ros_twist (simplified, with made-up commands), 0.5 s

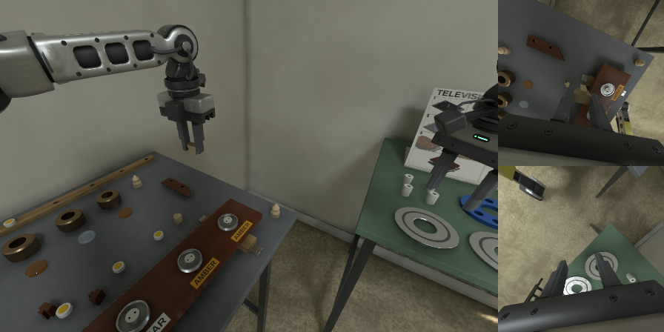R 520 -170 1011, 1 0 -100, 71 70 1, 48. L 475 338 1014, 0 0 -100, -2 -100 0, 28. Base. Head 24 33. Camera 121 36 1247, 77 34 -54, 41 -91 0

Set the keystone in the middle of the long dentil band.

right_twist: {linear: {x: 0.000, y: 0.000, z: 0.000}, angular: {x: 0.00, y: 0.00, z: 0.00}}
right_gripper: {position: 0.048}
left_twist: {linear: {x: 0.000, y: -0.015, z: 0.011}, angular: {x: -0.01, y: -0.01, z: 0.03}}
left_gripper: {position: 0.000}
cmd_vel: {linear: {x: 0.000, y: 0.000}, angular: {z: 0.000}}
head: {pan: 0.00, tilt: 0.00}
